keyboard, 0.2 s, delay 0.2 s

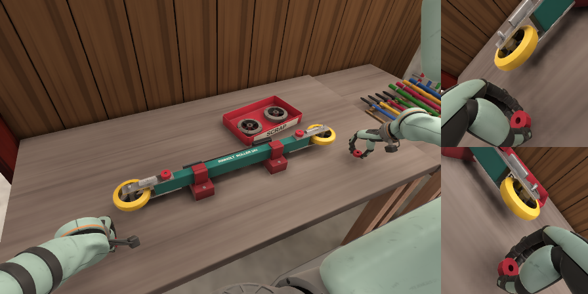R 469 599 632, 1 100 0, -56 1 83, 20, tips 12 22 104, 18 55 106, 4 55 105. L -262 600 309, 0 100 0, 40 0 -92, 19, tips 12 -23 104, 18 -56 105, 3 -55 105. Base. Camera 636, 0 67 74, 100 -1 0

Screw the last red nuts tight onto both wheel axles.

R> a19 r32 w11 x15 thumb 0 1 0 L> d3 r32 w21 q2 x15
